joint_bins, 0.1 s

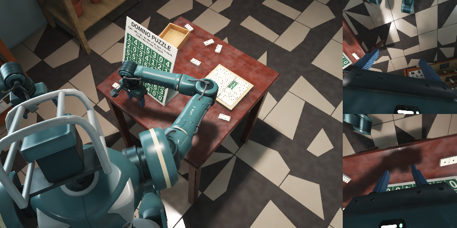R joints 72 48 -77 105 -102 93 -67, 449 -210 772, 0 -1 -100, 84 55 -1, 58. L joints 91 35 -65 110 -80 113 -103, 395 131 960, 0 0 -100, 0 100 0, 110. Torso joints 261. Base. Camera -295 -178 1879, 49 -12 -86, -31 -95 -4

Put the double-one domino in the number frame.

131 111 127 103 126 127 118 134 128 128 128 128 128 128 128 255 128 128 128 128
